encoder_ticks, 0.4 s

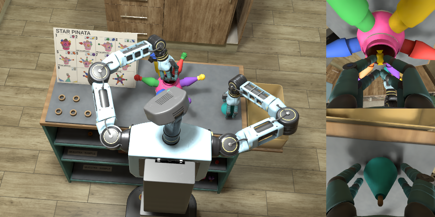R joints 113 69 -124 115 -88 76 38, 424 -306 901, 0 0 -100, -100 -8 0, 84, tips 19 -50 131, 19 50 131, -19 49 131, -19 -50 131. L joints 111 23 -104 81 -48 75 28, 482 0 1051, -16 -39 -91, 92 -39 0, 12, tips 19 13 131, 19 -15 131, -19 -8 129, -19 6 129. Torso joints 676. Base. Camera -635 45 2566, 53 -1 -85, 5 -100 4
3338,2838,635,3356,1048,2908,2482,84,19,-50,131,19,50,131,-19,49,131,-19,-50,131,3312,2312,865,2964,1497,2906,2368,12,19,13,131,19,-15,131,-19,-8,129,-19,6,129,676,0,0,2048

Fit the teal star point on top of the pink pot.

3331,2838,633,3356,1042,2900,2483,84,19,-50,131,19,51,131,-19,50,131,-19,-50,131,3312,2312,865,2964,1497,2906,2368,0,19,7,129,19,-6,128,-19,-7,128,-19,4,128,676,0,0,2048
